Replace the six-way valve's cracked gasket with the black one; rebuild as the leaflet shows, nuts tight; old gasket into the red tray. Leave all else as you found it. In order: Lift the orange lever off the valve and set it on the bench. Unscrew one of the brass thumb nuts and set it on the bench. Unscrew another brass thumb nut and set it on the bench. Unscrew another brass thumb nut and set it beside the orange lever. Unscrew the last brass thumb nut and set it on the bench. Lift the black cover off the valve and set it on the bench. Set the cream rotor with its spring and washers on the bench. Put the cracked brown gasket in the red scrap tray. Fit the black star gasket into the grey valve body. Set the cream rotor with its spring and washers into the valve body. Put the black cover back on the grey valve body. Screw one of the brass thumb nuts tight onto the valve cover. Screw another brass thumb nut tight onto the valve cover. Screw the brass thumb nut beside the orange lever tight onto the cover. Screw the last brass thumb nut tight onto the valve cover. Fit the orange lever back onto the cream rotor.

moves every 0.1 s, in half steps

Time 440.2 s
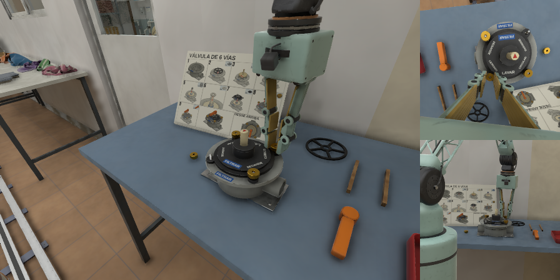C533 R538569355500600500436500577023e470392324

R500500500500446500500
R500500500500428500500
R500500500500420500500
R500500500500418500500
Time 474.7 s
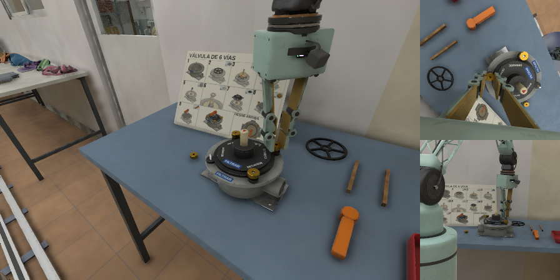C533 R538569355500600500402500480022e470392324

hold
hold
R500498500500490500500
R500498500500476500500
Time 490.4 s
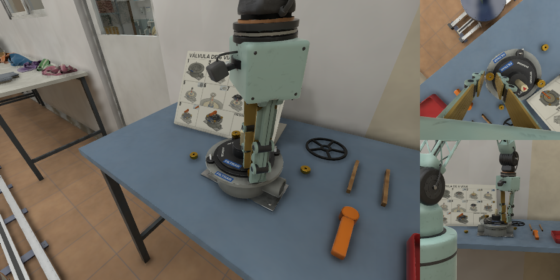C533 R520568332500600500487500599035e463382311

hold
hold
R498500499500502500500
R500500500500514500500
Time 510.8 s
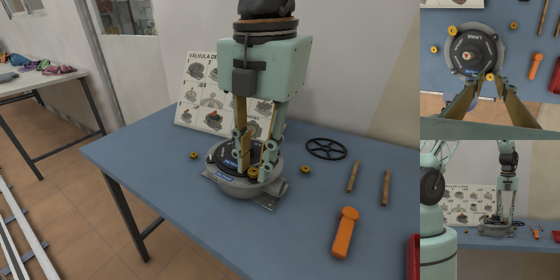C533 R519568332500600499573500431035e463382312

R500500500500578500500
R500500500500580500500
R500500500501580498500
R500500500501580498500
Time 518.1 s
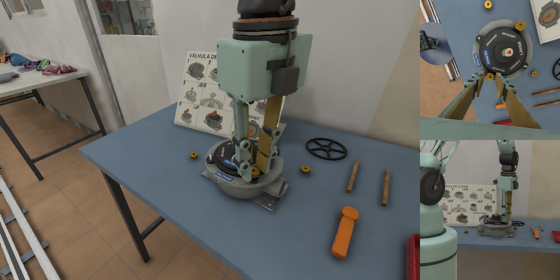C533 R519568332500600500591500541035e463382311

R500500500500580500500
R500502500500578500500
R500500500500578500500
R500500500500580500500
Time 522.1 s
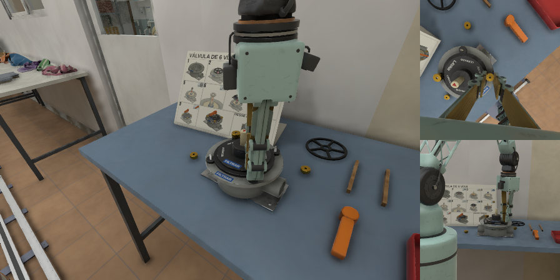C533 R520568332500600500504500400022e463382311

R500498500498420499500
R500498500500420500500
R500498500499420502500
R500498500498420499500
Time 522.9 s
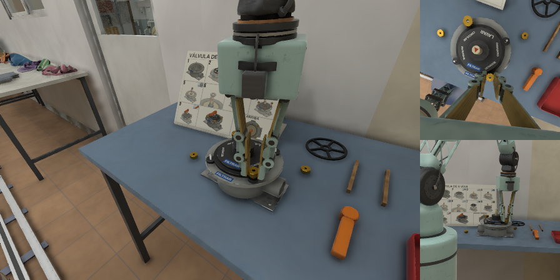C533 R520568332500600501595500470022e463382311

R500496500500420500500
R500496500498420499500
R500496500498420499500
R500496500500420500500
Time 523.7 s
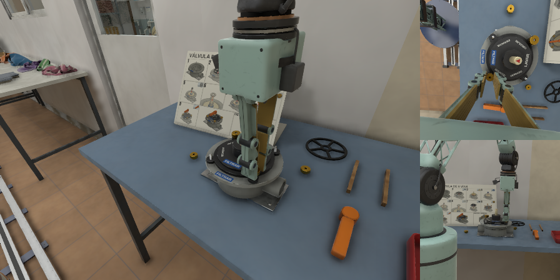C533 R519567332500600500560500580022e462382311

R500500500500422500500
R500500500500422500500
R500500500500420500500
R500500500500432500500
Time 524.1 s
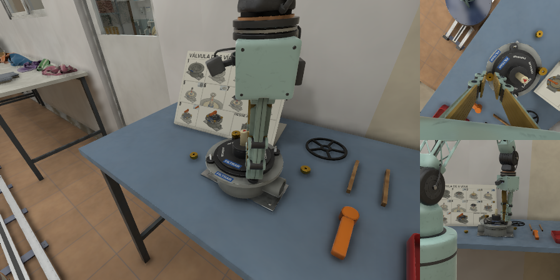C533 R520568332500600500505500600022e462382311

R500500500500452500500
R500498500500472500500
hold
hold
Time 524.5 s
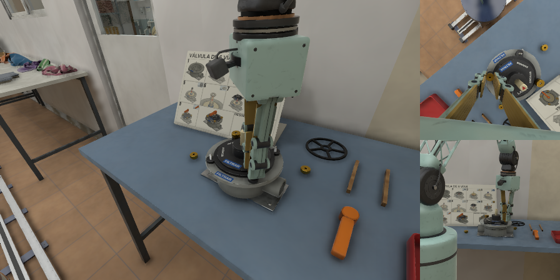C533 R520567332500600500487500599022e462381311

R500500500500502500500
R500496500500512500500
R500490500500526500500
R500480500500546500500
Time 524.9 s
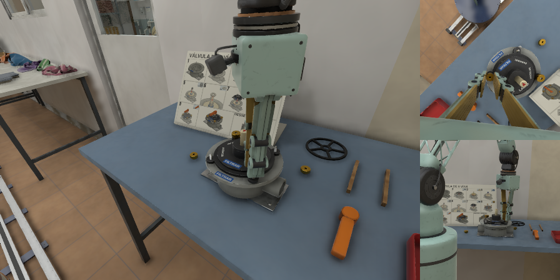C533 R519566332500600500502500600022e462381311

R500472500500564500500
R503468499500574500500
R508474497500578500500
R518486496500580500500
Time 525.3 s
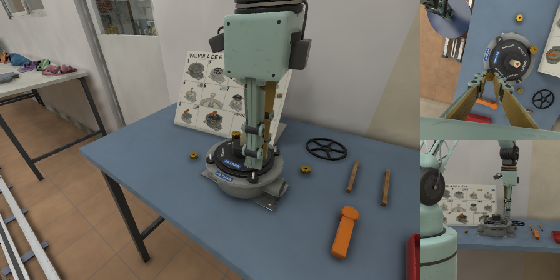C533 R521560331500600500556500583022e458378309

R529496492500580500500
R540506492500580500500
R548516491500578500500
R550526490500578500500
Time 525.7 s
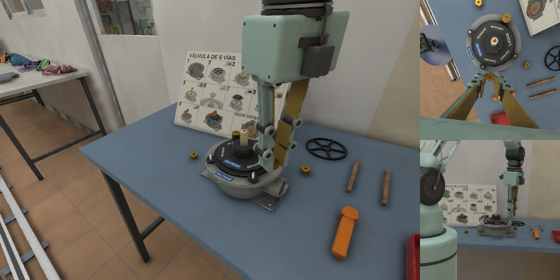C533 R530562330499600500593501536022e463381308

R549528487499580497500
R546528490499580497500
R543528491499580497500
R546534490499580497500
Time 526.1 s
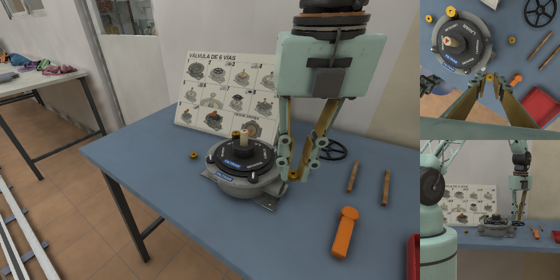C533 R540569327499600500597501475022e472388308

R548538489499578497500
R548542489500578496500
R543544491500580496500
R535546493499580497500
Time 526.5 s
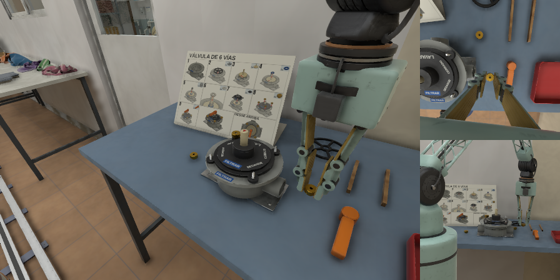C533 R550578325499600500565501424022e482397307

R525548495499580497500
R513542497499576497500
R503532499500570496500
R500522500499552497500
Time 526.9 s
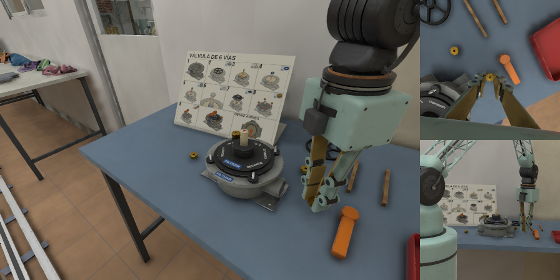C533 R552587325500600500516500401022e488404308

R500514500500532500500
R500506500500516500500
hold
hold
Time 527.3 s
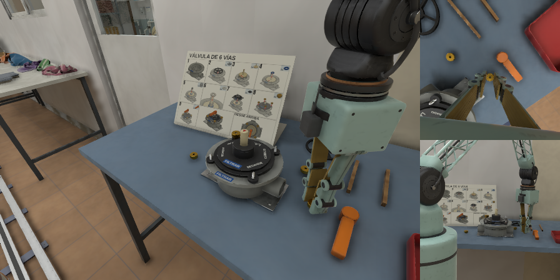C533 R553588325500600500505500400022e489405308

R500506500
R500514500
R500520500
R500518500500500500517
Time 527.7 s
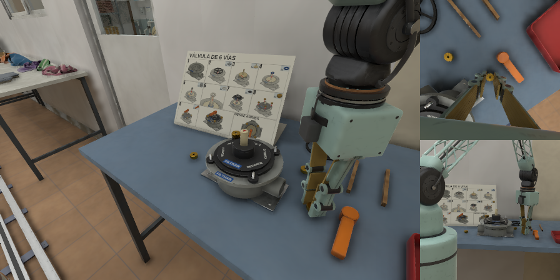C533 R553591325500600500505500400022e490407309

hold
hold
R500500500
hold
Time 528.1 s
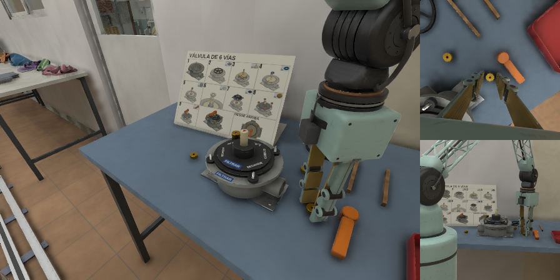C533 R553592325500600500505500400039e490408309

hold
hold
hold
R500488500500508500500
R500472500500518500500
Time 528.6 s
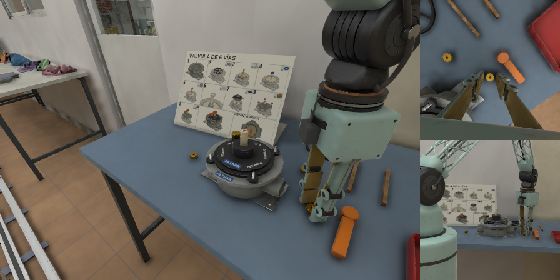C533 R553591325500600500503500400039e490407309

R500446500500530500500
R500426500500542500500
R498416499500552500500
R496418503502554501500
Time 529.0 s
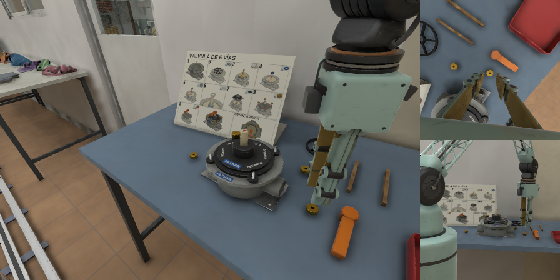C533 R553576325501600500473500404039e482398307

R485426519501554503500
R471434539499554502500
R455446560499554502500
R444454573499554502500
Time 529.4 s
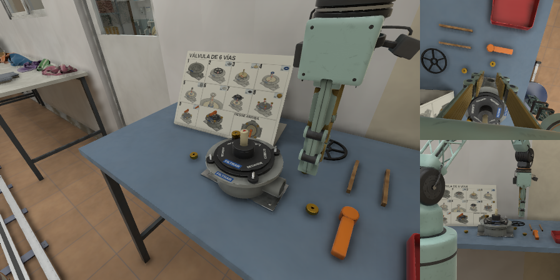C533 R547562332501600500436500423039e471388309

R440460577501554503500
R439466579501554503500
R438468576501554503500
R438466581502554501500
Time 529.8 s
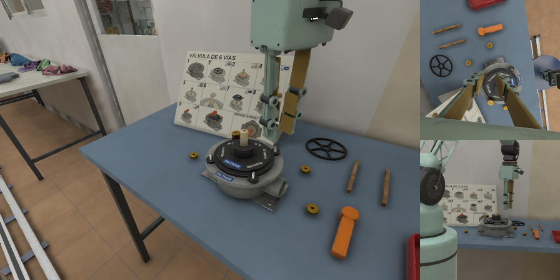C533 R533553349501600499410501456039e460381318

R436468580502554501500
R439470579503554504500
R443482576503554504500
R449494568503556504500
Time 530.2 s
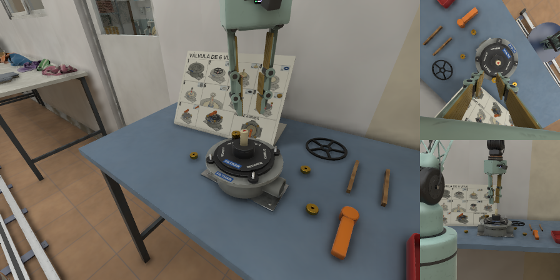C533 R520547366501600499400501496039e449377325

R462516548503554504500
R480538526504554502500
R493564510504554502500
R498576504504554502500
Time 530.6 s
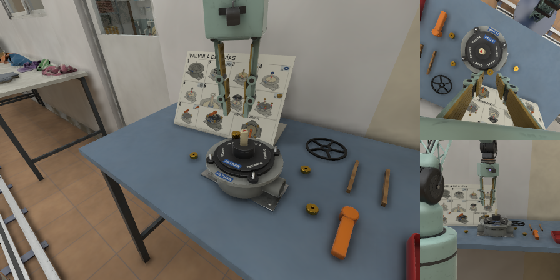C533 R514555373501600499407501538039e450380332

R502572501502552501500
R500554500502546501500
R498538499503534499500
R498528499501520498500
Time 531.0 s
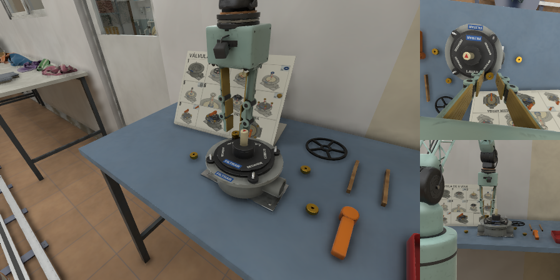C533 R514568373500600500426500567039e457387336

R500514500501510498500
hold
hold
R500498500500498500500
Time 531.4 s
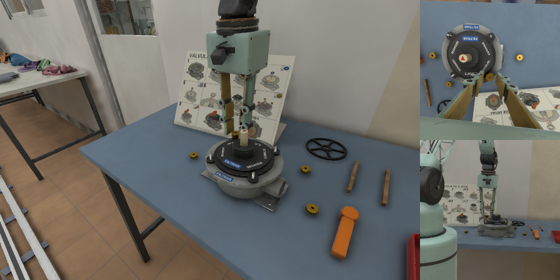C533 R514569373500600500429500570039e458388336

R500500500500498500473
hold
hold
hold
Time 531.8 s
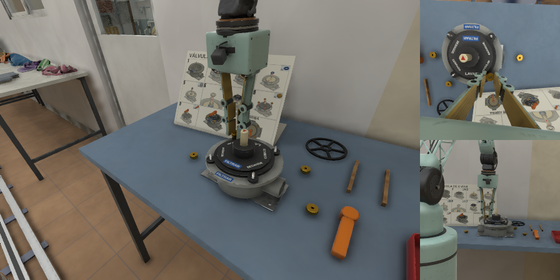C533 R514569373500600500428500570024e458387336

hold
hold
R500500500500498500500
R500500500500486500500
R500500500500470500500
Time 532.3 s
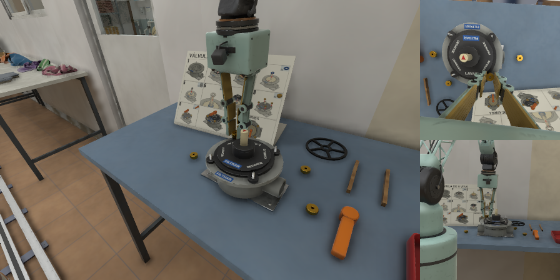C533 R514569373500600500426500567023e458388336

R500498500500446500500
R500498500500428500500
R500498500500420500500
R500498500500420500500
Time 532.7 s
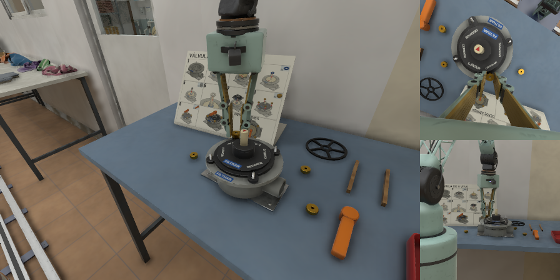C533 R514569373500600501403500523023e458388336

R500498500500418500500
R500498500498418499500
R500498500498418499500
R500498500500418500500
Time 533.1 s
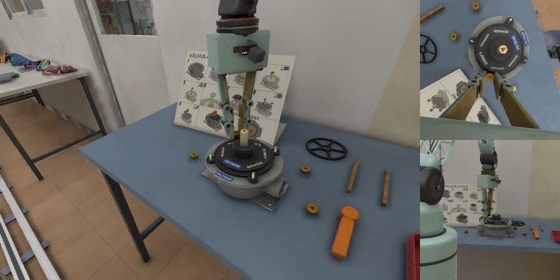C533 R514569373500600500408500461023e458388336

R500498500502420501500
R500498500500420500500
R500498500498418499500
R498498499498418499500
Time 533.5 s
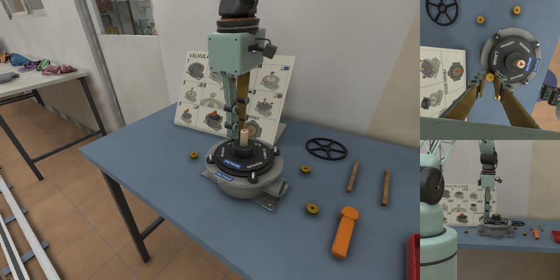C533 R514569373500600500448500415023e458388336

R498496499500418500500
R498496499500418500500
R500496500500420500500
R500496500500420500500
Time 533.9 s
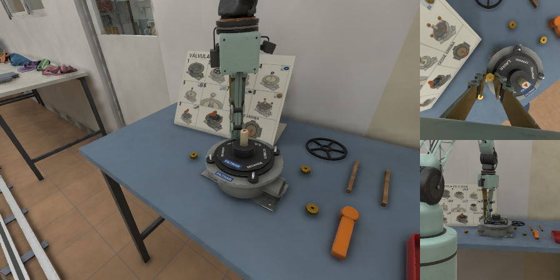C533 R514569373500600500507500400023e458387336

R500496500500418500500
R500496500500418500500
R500496500500420500500
R500496500500420500500
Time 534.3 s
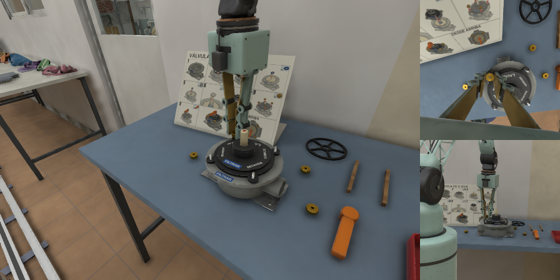C533 R514569373500600500564500423023e458387336

R500496500500420500500
R500496500500418500500
R500496500500418500500
R500496500500418500500
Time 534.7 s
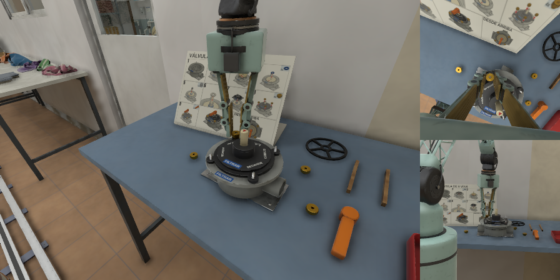C533 R514569373500600500597500475023e458388336

R500496500500418500500
R500496500498420499500
R498494499498420499500
R498494499500418500500
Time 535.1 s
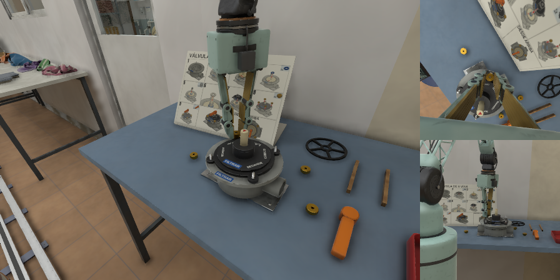C533 R514569373500600499593500536023e458388336

R498494499502418501500
R500494500500418500500
R500494500498420499500
R500494500500422500500
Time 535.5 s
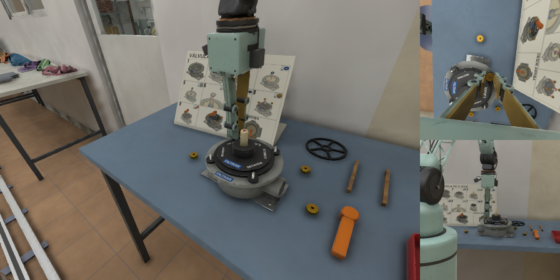C533 R514569373500600500554500584023e458387336

R500494500502422501500
R500494500500420500500
R500494500499420497500
R500494500501424498500
